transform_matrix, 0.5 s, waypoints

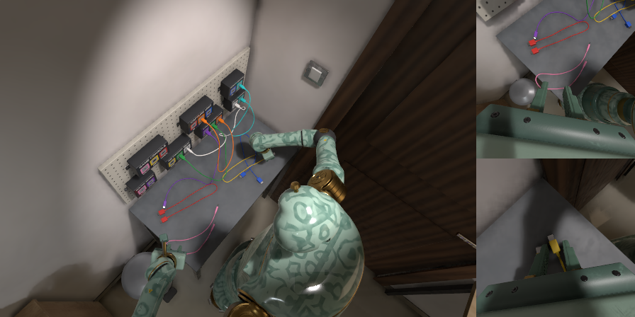R 321 -476 826, -28 -41 -87, -83 56 1, 28. L 370 188 992, 24 -44 -87, -87 -50 1, 30. Base. Camera 170 260 2103, 19 -42 -89, -80 -58 11
right matrix: -0.483 -0.829 -0.282 0.321 -0.721 0.560 -0.408 -0.476 0.496 0.006 -0.868 0.826; gripper: 0.028
left matrix: 0.436 -0.867 0.239 0.370 -0.749 -0.497 -0.438 0.188 0.499 0.012 -0.866 0.992; gripper: 0.030
base: 0.000 0.000 0.000

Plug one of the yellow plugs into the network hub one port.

right matrix: -0.486 -0.829 -0.279 0.321 -0.721 0.560 -0.409 -0.476 0.494 0.002 -0.869 0.811
left matrix: 0.436 -0.868 0.239 0.371 -0.748 -0.497 -0.440 0.188 0.501 0.013 -0.866 0.992
